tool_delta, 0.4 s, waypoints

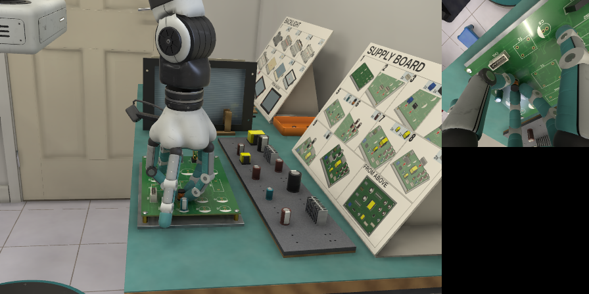R -43 337 656, 1 100 1, 99 -1 16, 13, tips 0 -15 145, 89 -29 145, 8 11 146, -9 12 146, -100 -33 140. Base. Camera 376, 2 36 93, 100 -7 0

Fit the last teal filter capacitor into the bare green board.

R504527477500499545503t500499501i511496493m501502500r499500500l494498496
